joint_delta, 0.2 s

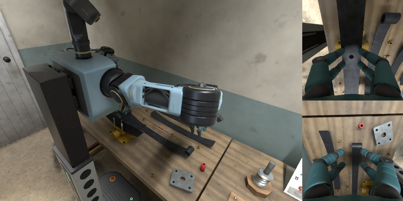R joints 16 102 -33 117 -87 70 21, 362 -432 208, 0 0 -100, -100 0 0, 38, tips 19 -27 131, 19 27 131, -19 27 131, -19 -27 131. L joints 86 15 -107 133 -105 80 120, 216 9 171, 0 1 -100, 100 0 0, 30, tips 18 20 131, 19 -26 131, -19 -26 131, -19 20 131. Torso joints 792. Base. Camera -244 -630 740, 65 56 -52, 66 -75 2

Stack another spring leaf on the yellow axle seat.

R500501499500500498500499t500500500i500500500m500500500r500500500 L497488502497499501508485t500470485i500543477m500542477r500459475 B500500500
